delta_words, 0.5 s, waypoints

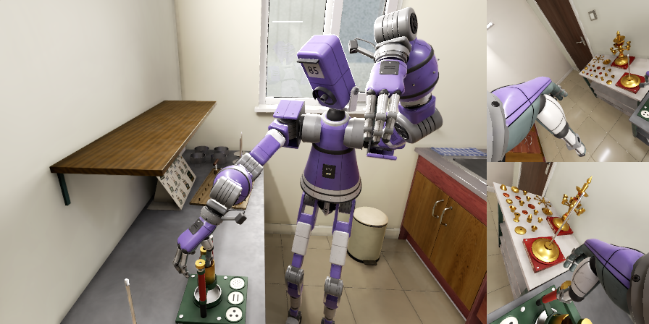R -126 565 617, 0 100 0, -85 0 -53, 48, tips 13 12 125, 24 75 125, 6 75 126, -10 41 66. L 270 163 587, 0 100 0, 39 0 92, 96, tips 15 12 123, 21 -106 124, 4 -106 125, -13 -107 122. Base. Camera 783, 0 38 93, 100 0 0

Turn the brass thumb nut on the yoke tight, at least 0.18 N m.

R left 29 tipaway 0 close 9t503509499i500500500m500501500r500500499 L right 0 B500500500
